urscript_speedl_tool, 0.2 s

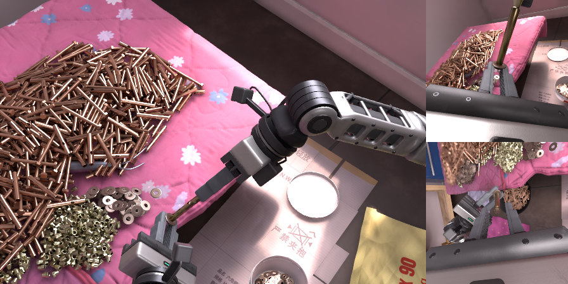R 19 708 387, -66 71 -24, 42 62 66, 30. L -52 784 361, 5 37 93, 76 59 -27, 12. Camera 972, 3 83 56, 100 -3 0

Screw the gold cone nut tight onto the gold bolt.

speedl(in_tool([0.007, 0.018, 0.009, 0.03, 0.07, -0.93]), a=5) # right
rq_move(184) # right
speedl(in_tool([0.012, -0.020, 0.028, 0.16, 0.14, 0.44]), a=5) # left
rq_move(255) # left
